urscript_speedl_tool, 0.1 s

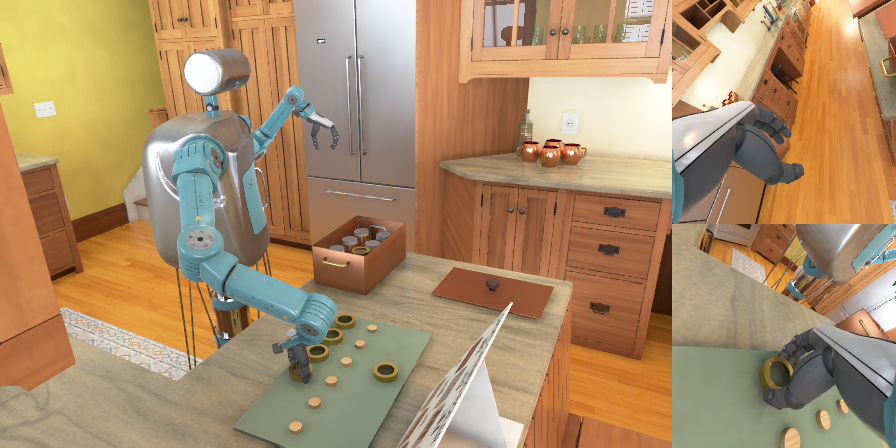R -117 712 945, 0 100 0, -36 0 93, 48, tips 15 15 124, 24 79 125, 6 78 125. L -65 413 1937, 0 100 0, -99 0 -14, 44, tips 15 -18 124, 24 -76 125, 6 -76 126. Base. Camera 735, -2 36 93, 100 5 0

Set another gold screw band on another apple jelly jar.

speedl(in_tool([0.000, 0.000, 0.000, 0.00, 0.00, 0.00]), a=5) # right
rq_move(167) # right
set_thumb([0.000, 0.000, 0.000]) # right
set_index([0.000, 0.000, 0.000]) # right
set_middle([0.000, 0.000, 0.000]) # right
speedl(in_tool([0.000, 0.000, 0.000, 0.00, 0.00, 0.00]), a=5) # left
rq_move(139) # left
set_thumb([0.000, 0.000, 0.000]) # left
set_index([0.000, 0.000, 0.000]) # left
set_middle([0.000, 0.000, 0.000]) # left
set_base([0.000, 0.000, 0.00])
